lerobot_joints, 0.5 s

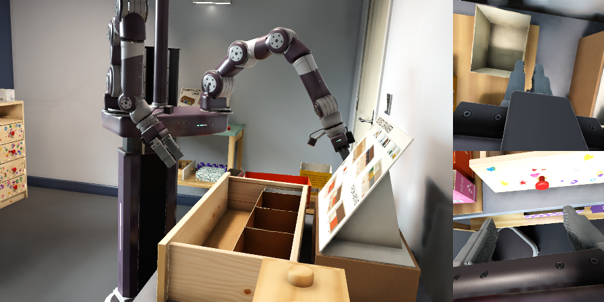R joints 12 -4 58 132 125 43 -8, 297 -108 191, 42 49 -76, 75 -66 0, 94. L joints 22 43 18 86 -50 11 67, 549 427 174, 35 31 -88, 67 -74 1, 14. Torso joints 769. Base. Camera 1433 -692 498, -81 55 -21, 55 83 6
{"right_j1.pos": 11.5, "right_j2.pos": -4.2, "right_j3.pos": 58.5, "right_j4.pos": 131.7, "right_j5.pos": 125.2, "right_j6.pos": 43.4, "right_j7.pos": -7.7, "right_grip.pos": 100, "left_j1.pos": 22.5, "left_j2.pos": 42.6, "left_j3.pos": 17.5, "left_j4.pos": 86.0, "left_j5.pos": -50.5, "left_j6.pos": 11.3, "left_j7.pos": 67.4, "left_grip.pos": 15, "t1.pos": 769.1, "forward.pos": 0.0, "left.pos": 0.0, "turn_left.pos": 0.0}

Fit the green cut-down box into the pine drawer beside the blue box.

{"right_j1.pos": 11.4, "right_j2.pos": -4.2, "right_j3.pos": 58.5, "right_j4.pos": 131.7, "right_j5.pos": 125.3, "right_j6.pos": 43.4, "right_j7.pos": -7.7, "right_grip.pos": 100, "left_j1.pos": 23.3, "left_j2.pos": 43.7, "left_j3.pos": 16.8, "left_j4.pos": 85.1, "left_j5.pos": -50.1, "left_j6.pos": 11.1, "left_j7.pos": 66.1, "left_grip.pos": 15, "t1.pos": 769.1, "forward.pos": -0.1, "left.pos": 0.3, "turn_left.pos": 0.0}
